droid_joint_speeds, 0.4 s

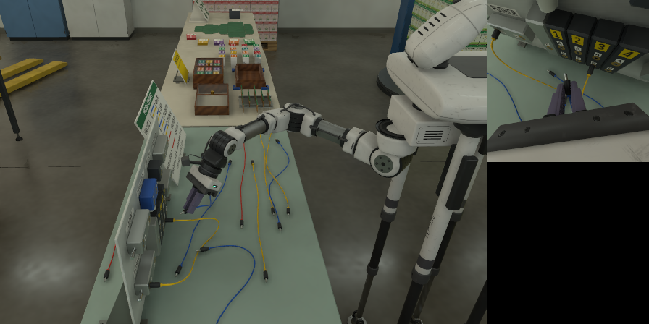R joints 44 95 -84 94 85 -63 20, 881 103 164, 47 32 -82, 55 -84 -1, 13. Torso joints 612. Base. Camera 763 1075 939, -4 -85 -53, -100 4 1

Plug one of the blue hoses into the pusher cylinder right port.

[-0.49, 0.21, -0.17, -0.02, -0.42, -0.22, 1.28, 1.00, 0.002, 0.000, 0.000, 0.000]
